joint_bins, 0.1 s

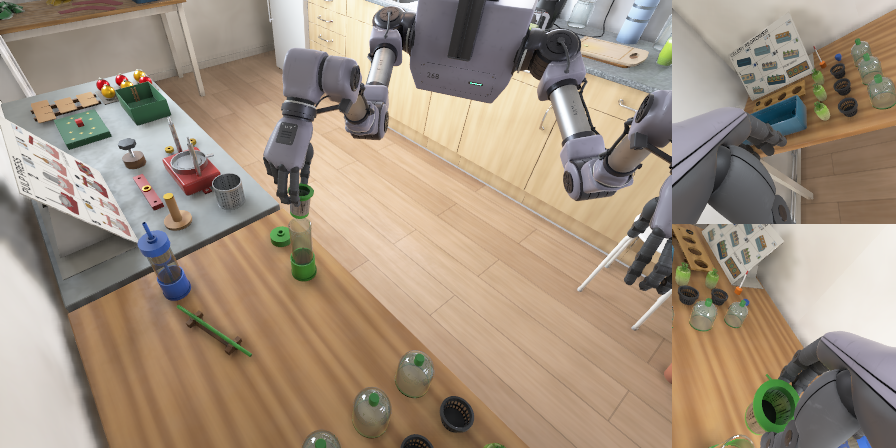R joints 64 -12 73 -6 -101 -2, 691 -164 290, -1 0 -100, 99 13 -1, 40, tips 14 19 124, 23 76 125, 5 72 125, -11 41 61, -27 38 55. L joints 53 27 97 28 -112 3, 591 424 295, 0 0 -100, -100 0 0, 96, tips 15 12 123, 26 -105 124, 5 -106 125, -16 -106 122, -40 -102 103. Torso joints 557. Base. Camera 1171 154 762, -64 -31 -70, -44 90 0

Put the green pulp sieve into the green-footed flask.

128 128 128 128 128 128 67 128 128 128 128 128 128 128 128 128 128 128 128 128 128 128 128 128 128 128 128 128 255 128 128 128 128 128 128 128 128 128 128 128 128 128 128 128 128 125 126 129
